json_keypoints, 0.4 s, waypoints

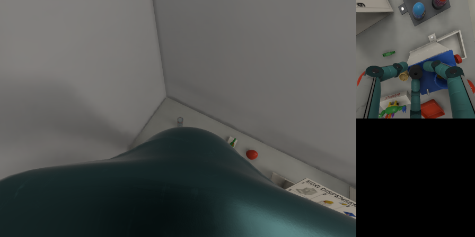R 88 -432 141, 0 -6 -100, -23 97 -6, 35, tips 0 -26 152, 22 13 152, -22 13 152. Base. Camera 90 9 962, 42 6 -91, 15 -99 0
{"arm": {"points": [88.3, -424.9, 261.0, 94.5, -458.8, 142.8, 81.9, -405.2, 139.6], "thumb": [0.0, -26.0, 151.9], "index": [22.5, 13.0, 152.5], "middle": [-22.3, 12.9, 152.3]}, "base": [0.0, 0.0, 0.000]}

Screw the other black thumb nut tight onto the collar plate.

{"arm": {"points": [105.3, -409.8, 293.2, 117.0, -451.2, 177.1, 96.3, -393.7, 170.7], "thumb": [0.0, -29.0, 151.9], "index": [25.5, 15.0, 152.4], "middle": [-25.3, 14.9, 152.3]}}
